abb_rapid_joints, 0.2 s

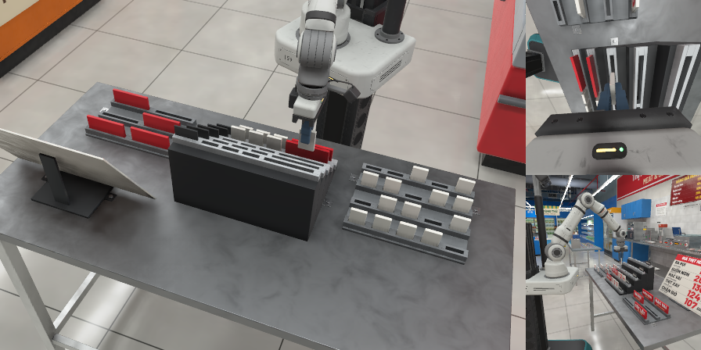R joints -31 29 104 0 46 101, 512 269 175, 1 0 -100, 94 34 1, 7. Torso joints 533. Base. Camera 1303 768 957, -56 -44 -70, -64 77 3
MoveAbsJ [-30.7,29.3,104.1,0.0,46.2,100.9], vmax, fine, tool0;
g_MoveTo 7.3;
Set_torso [532.7];
Set_base [0.0,0.0,0.0];

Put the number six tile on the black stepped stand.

MoveAbsJ [-25.2,28.0,105.3,-0.3,46.3,95.6], vmax, fine, tool0;
g_MoveTo 0.3;
Set_base [-0.1,0.0,0.0];
